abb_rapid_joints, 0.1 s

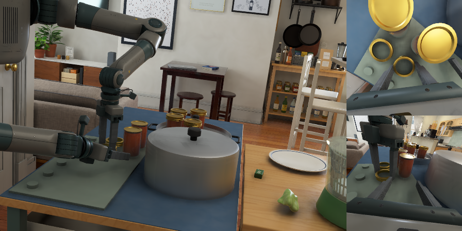R joints 49 20 -82 82 -58 30 -79, 544 168 42, -5 94 -34, 100 5 0, 86. L joints 84 44 -119 123 66 -65 153, 453 224 26, 0 0 -100, 93 -37 0, 74. Torso joints 856. Base. Camera 1390 -833 535, -51 82 -25, 83 55 10
T_ROB_R: MoveAbsJ [48.5,19.8,-81.9,81.8,-57.6,29.8,-78.6], vmax, fine, tool0;
T_ROB_R: g_MoveTo 85.6;
T_ROB_L: MoveAbsJ [83.8,44.4,-119.3,122.8,66.3,-65.0,153.1], vmax, fine, tool0;
T_ROB_L: g_MoveTo 73.5;
Set_torso [856.3];
Set_base [0.0,0.0,0.0];

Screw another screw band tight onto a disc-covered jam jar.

T_ROB_R: MoveAbsJ [48.8,18.5,-82.3,81.1,-58.0,29.2,-78.0], vmax, fine, tool0;
T_ROB_L: MoveAbsJ [87.0,45.5,-118.0,125.3,69.6,-67.2,152.7], vmax, fine, tool0;
T_ROB_L: g_MoveTo 67.6;
Set_base [0.1,0.0,0.0];
